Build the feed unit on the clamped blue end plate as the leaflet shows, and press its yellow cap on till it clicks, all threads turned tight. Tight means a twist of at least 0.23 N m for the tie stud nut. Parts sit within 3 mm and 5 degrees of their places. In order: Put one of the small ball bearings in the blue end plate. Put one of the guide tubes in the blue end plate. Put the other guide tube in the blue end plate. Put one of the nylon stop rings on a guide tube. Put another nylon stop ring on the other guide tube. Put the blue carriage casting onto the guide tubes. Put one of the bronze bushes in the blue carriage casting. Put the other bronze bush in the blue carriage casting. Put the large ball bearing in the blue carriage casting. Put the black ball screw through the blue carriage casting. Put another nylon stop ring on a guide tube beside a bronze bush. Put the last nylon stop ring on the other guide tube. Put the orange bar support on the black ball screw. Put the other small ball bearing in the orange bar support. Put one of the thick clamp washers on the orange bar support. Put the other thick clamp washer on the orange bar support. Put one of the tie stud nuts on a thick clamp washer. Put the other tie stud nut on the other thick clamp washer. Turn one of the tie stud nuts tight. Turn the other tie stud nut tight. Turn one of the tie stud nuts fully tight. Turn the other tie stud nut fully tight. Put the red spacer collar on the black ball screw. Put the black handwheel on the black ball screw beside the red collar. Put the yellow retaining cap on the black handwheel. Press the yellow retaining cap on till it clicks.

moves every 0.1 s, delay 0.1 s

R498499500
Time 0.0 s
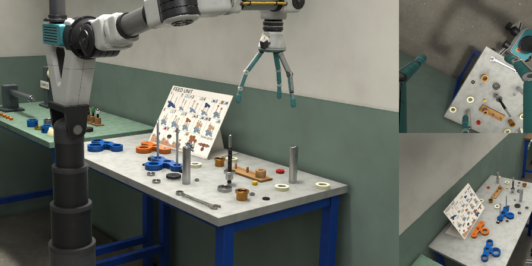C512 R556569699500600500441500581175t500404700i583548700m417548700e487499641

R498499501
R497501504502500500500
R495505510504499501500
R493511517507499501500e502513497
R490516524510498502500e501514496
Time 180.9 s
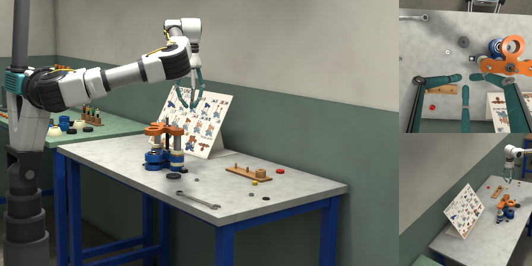C512 R492593822500600500483500599019t500485699i514508699m486508699e479544732

R455478551t500505499i493496498m508495498e483471546
R455485550500502500500t500502499i498499499m502499499e481474543
R457495547500502500500t500505499i494497498m505497498
R465514538t500498501i503502501m497502501
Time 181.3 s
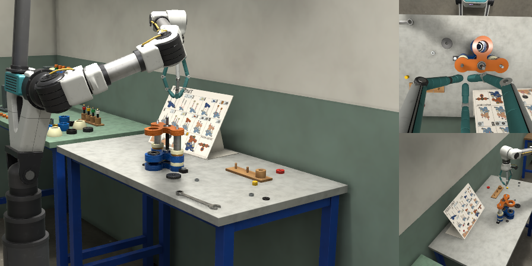C512 R478587839500600499486501599011t500488698i510506698m490506698e474535748

R478535525
R488551512m497502502
R495557504e510526498
R497552501
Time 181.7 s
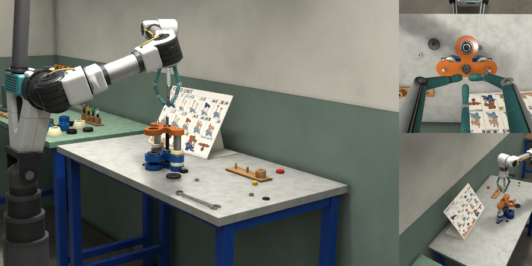C512 R471596847500600499487501599015t500486699i512507699m488507699e472537757

R498540500
R498525500501500500500
R498512500
R499504500
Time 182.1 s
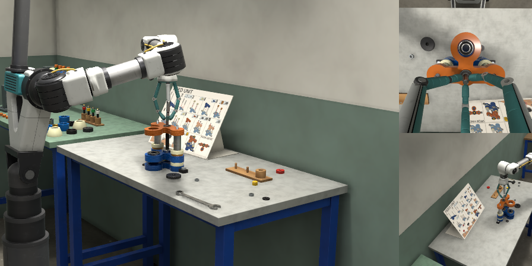C512 R470611847500600499487501599016t500486699i512507699m488507700e475544756

hold
hold
hold
R498502500
R498505500
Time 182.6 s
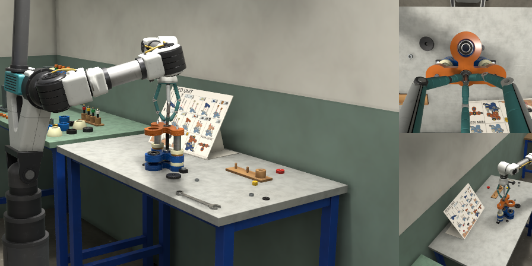C512 R470613847500600500487500599016t500486699i512507699m488507700e475545756

R498508500
R499509500
hold
hold
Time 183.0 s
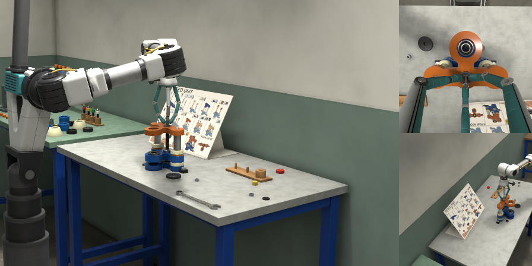C512 R470615847500600500487500599016t500486699i512507699m488507700e476546755

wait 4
R499500500
hold
hold
hold
